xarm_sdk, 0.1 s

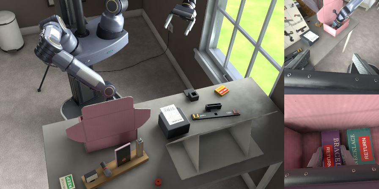R 627 -213 20, 44 -16 -88, -35 -94 0, 45. L 478 286 332, 26 -78 -56, -95 -30 -3, 110. Base. Camera 1376 -652 1179, -54 43 -72, 62 79 1
right.set_servo_cartesian([627.3, -213.2, 20.4, -179.9, -28.2, -20.3])
right.set_gripper_position(344)
left.set_servo_cartesian([477.9, 286.1, 332.0, -177.0, -55.7, -75.1])
left.set_gripper_position(850)
base.move(0.0, 0.0, 0.0)

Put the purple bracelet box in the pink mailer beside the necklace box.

right.set_servo_cartesian([627.3, -213.5, 20.3, -179.9, -28.2, -20.3])
right.set_gripper_position(460)
left.set_servo_cartesian([477.7, 286.1, 331.9, -176.9, -55.7, -75.2])
base.move(-0.1, 0.0, 0.0)
